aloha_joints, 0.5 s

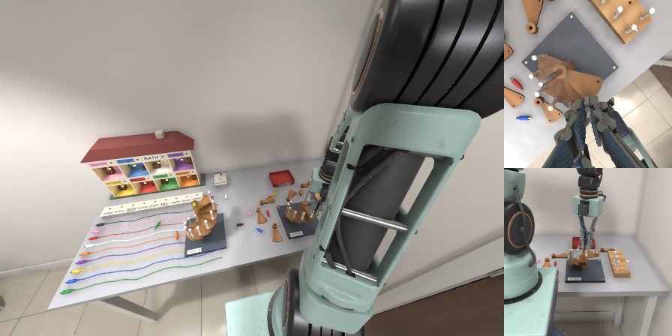R joints 23 12 -12 129 4 39 -11, 324 -197 174, 0 0 -100, -45 -90 0, 8. Torso joints 385. Base. Camera 2 118 728, 73 -15 -67, -21 -98 0
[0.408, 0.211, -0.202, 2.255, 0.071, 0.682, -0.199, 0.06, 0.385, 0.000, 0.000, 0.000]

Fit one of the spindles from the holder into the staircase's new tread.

[0.408, 0.211, -0.202, 2.255, 0.071, 0.682, -0.199, 0.17, 0.385, 0.000, 0.000, 0.000]
